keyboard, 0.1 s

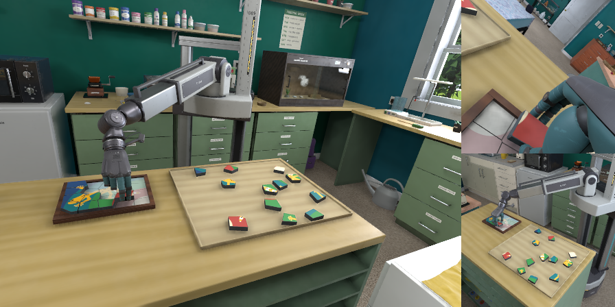R -284 441 671, 5 99 -9, 43 -11 -90, 35, tips 15 19 122, 23 68 123, 6 68 122, -8 29 64, -17 31 56. Base. Camera 490, 4 38 92, 100 -9 0

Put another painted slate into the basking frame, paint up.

> f3 x15
